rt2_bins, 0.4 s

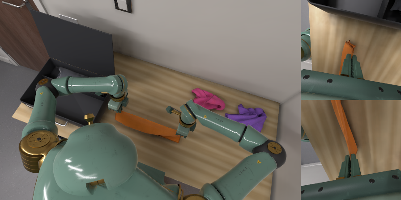R 372 -159 913, -14 0 -99, 99 0 -14, 4. L 372 157 915, -14 0 -99, 99 -1 -14, 3. Base. Camera 76 -100 1838, 39 13 -91, 36 -93 2

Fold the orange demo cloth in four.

0 153 124 105 128 142 128 241 153 124 105 129 144 128 255 128 128 128
